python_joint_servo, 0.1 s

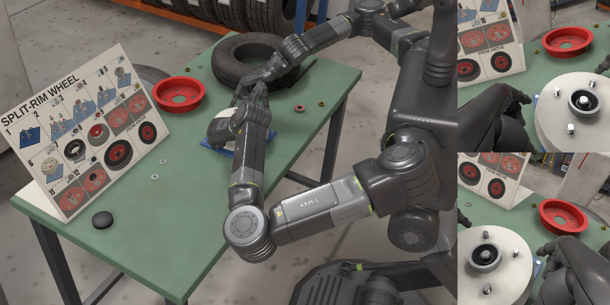R joints 84 56 -87 117 -124 55 -102, 496 -146 58, -1 37 -93, 100 0 -2, 71, tips 15 -12 123, 15 103 124, 6 43 74, -10 41 66, -21 38 59. L joints 68 32 -67 113 42 -75 81, 496 17 57, -2 -38 -92, -100 0 2, 70, tips 15 12 123, 15 -103 125, 6 -44 74, -10 -40 66, -22 -39 60. Torso joints 248. Base. Camera 92 984 940, 29 -69 -66, -92 -38 0
right.servo_j([1.474, 0.986, -1.517, 2.045, -2.172, 0.958, -1.787])
right.gripper.move(0.071)
right.move_thumb(0.015, -0.012, 0.123)
right.move_index(0.015, 0.103, 0.124)
right.move_middle(0.006, 0.043, 0.074)
right.move_ring(-0.010, 0.041, 0.066)
right.move_little(-0.021, 0.038, 0.059)
left.servo_j([1.181, 0.566, -1.176, 1.974, 0.730, -1.315, 1.417])
left.gripper.move(0.070)
left.move_thumb(0.015, 0.012, 0.123)
left.move_index(0.015, -0.103, 0.125)
left.move_middle(0.006, -0.044, 0.074)
left.move_ring(-0.010, -0.040, 0.066)
left.move_little(-0.022, -0.039, 0.060)
torso.move(0.248)
base.move(0.000, 0.000, 0.000)

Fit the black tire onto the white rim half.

right.servo_j([1.511, 0.987, -1.503, 2.052, -2.125, 0.987, -1.802])
right.move_index(0.015, 0.106, 0.123)
right.move_little(-0.021, 0.039, 0.059)
left.servo_j([1.225, 0.567, -1.171, 1.984, 0.771, -1.341, 1.424])
left.move_index(0.014, -0.105, 0.123)
left.move_ring(-0.010, -0.041, 0.066)
left.move_little(-0.021, -0.039, 0.059)
